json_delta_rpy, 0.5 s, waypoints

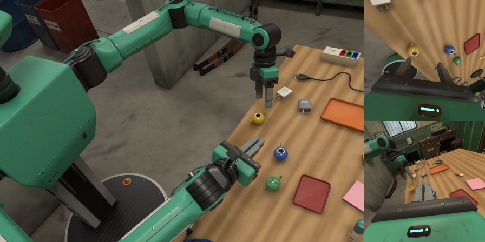R 682 217 206, 25 94 -22, 96 -28 -11, 4. L 617 456 117, 9 -35 -93, 63 -71 32, 70. Camera 840 -212 829, -46 50 -73, 85 48 -20

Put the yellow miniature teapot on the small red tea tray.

{"right": {"position": {"x": 2.2, "y": -2.5, "z": 0.8}, "rotation": {"roll": -0.1, "pitch": -6.6, "yaw": 0.8}, "grip": 0.00}, "left": {"position": {"x": -5.4, "y": 16.9, "z": -28.2}, "rotation": {"roll": -2.7, "pitch": 20.6, "yaw": 8.5}}}
